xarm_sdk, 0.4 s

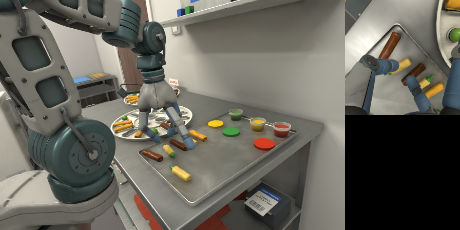R 419 -19 63, 1 1 -100, 100 2 1, 25, tips 0 -22 157, 124 0 139, 0 22 157, -124 0 138. Base. Camera 187 -472 320, 48 80 -37, 82 -56 -14
arm.set_servo_cartesian([419.5, -19.5, 63.3, 179.5, -0.3, 91.4])
arm.set_gripper_position(133)
arm.move_thumb(0.0, -22.1, 157.4)
arm.move_index(123.5, 0.0, 138.6)
arm.move_middle(0.0, 22.0, 157.3)
arm.move_ring(-123.7, 0.0, 138.2)
base.move(0.0, 0.0, 0.0)

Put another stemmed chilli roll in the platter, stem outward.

arm.set_servo_cartesian([391.4, -115.1, 56.2, 179.9, 0.2, 93.8])
arm.move_thumb(0.0, -21.5, 157.4)
arm.move_index(123.5, 0.0, 138.3)
arm.move_middle(0.0, 22.1, 157.2)
arm.move_ring(-123.8, 0.0, 138.1)
base.move(0.1, 0.0, 0.0)
